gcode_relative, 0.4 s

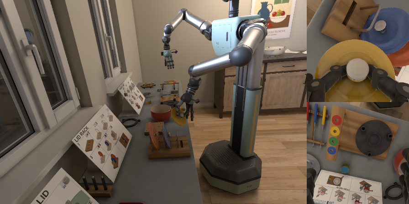R 440 -370 377, 0 0 -100, 0 100 0, 126, tips 0 -75 145, 23 74 147, 0 74 147, -23 74 147. L 575 236 175, 55 20 -81, 80 15 58, 14, tips 0 19 144, 23 -86 142, 0 -13 146, -23 -79 144. Base. Camera 936 1177 686, -19 -91 -37, -96 24 -11

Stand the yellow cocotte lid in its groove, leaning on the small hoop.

T1 G91 G1 X0.0 Y0.4 Z0.1
T2 G91 G1 X6.5 Y27.8 Z22.2 A-12.4 B-0.4 C10.4 S0.1
